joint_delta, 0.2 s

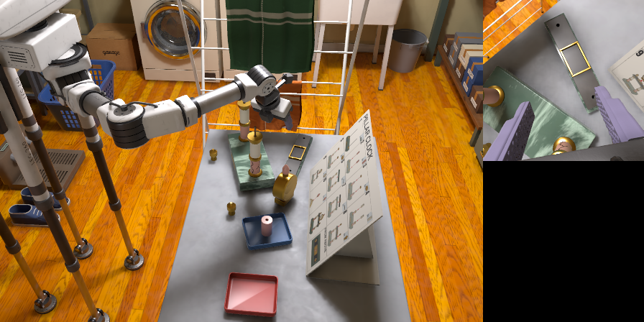R joints 39 98 -88 89 -72 66 -25, 828 159 203, 15 44 -89, 96 -29 1, 66. Torso joints 656. Camera 1057 -924 1005, -23 72 -66, 96 29 -2

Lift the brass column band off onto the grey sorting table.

R615476532605501443525500
